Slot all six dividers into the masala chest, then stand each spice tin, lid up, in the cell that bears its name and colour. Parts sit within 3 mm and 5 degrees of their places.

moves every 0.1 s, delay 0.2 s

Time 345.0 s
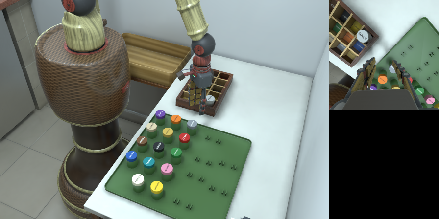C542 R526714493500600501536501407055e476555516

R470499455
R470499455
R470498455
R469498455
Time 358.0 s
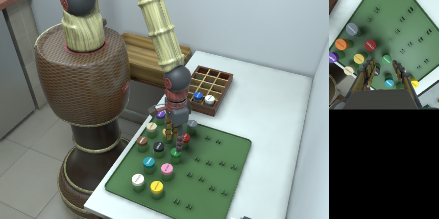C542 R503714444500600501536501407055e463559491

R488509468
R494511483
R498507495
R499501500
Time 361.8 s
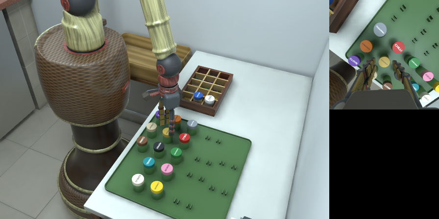C542 R498719471500600500536500407055e463555502

R499516500
R500511500
R499505501
hold
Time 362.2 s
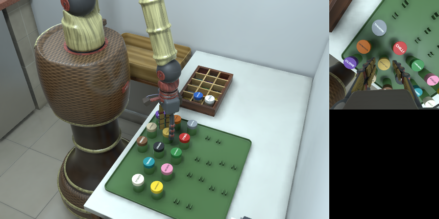C542 R498725471500600500536501407055e465559499

hold
hold
hold
hold
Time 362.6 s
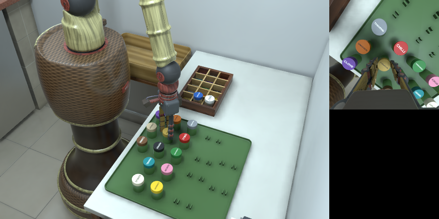C542 R497726471500600500536500407040e466560499

R500498501500500500496
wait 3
R499491500
R499482500
R499470501
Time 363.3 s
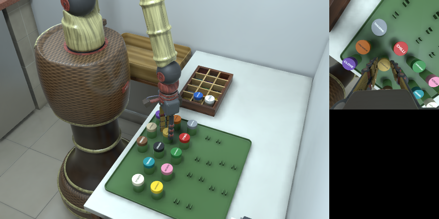C542 R497726471500600500536500407039e466560499

R500461504
R504458515
R510462527
R514476539
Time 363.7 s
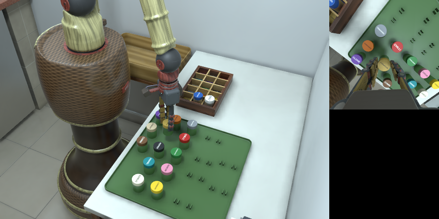C542 R498712472501600500536500407039e461552504

R517490548
R518498551
R518499550
R517499551
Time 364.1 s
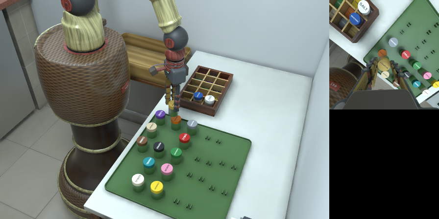C542 R504704490499600499536499407039e459544516

R517499551
R517499551
R517500550
R515503544
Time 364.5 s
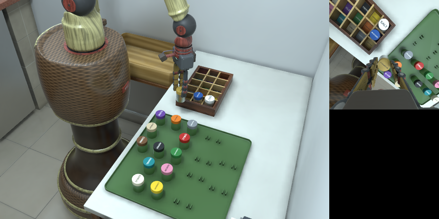C542 R511704511499600499536499407039e463543528

R513506536
R508508523
R502508511
R499505503
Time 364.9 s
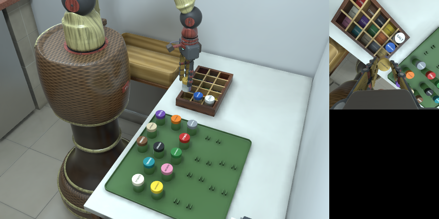C542 R518706529499600499536499407039e468544537

hold
hold
hold
hold
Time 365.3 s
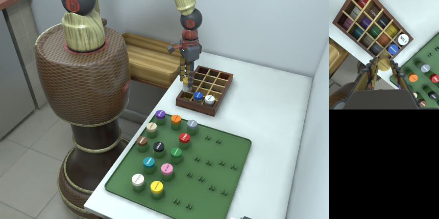C542 R518708530500600500536500407039e470546538

hold
R499498499
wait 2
R499505499
R500513499
R500520500
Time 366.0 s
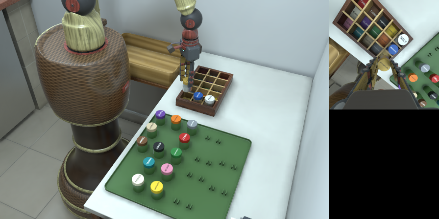C542 R518708530500600500536500407039e470546538

R499522500
R498522500
R499519499
R498513499
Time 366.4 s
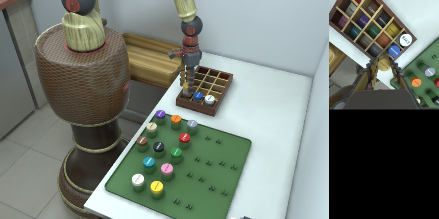C542 R518716530499600500536500407039e476552537

R498508500
R499504500
R499501500500500500516
hold
